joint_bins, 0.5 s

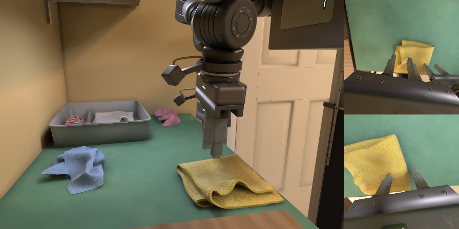R joints 84 -16 -117 81 -64 -2 3, 416 84 59, 0 0 -100, 10 -99 0, 53. L joints 86 44 -100 111 -72 -4 -23, 472 258 141, 0 -14 -99, 2 -99 14, 30. Torso joints 782. Base. Camera 617 674 301, -16 -96 -24, -99 16 0

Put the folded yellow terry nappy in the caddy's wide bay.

113 127 129 114 125 118 106 123 128 128 128 128 128 128 128 70 128 128 128 128
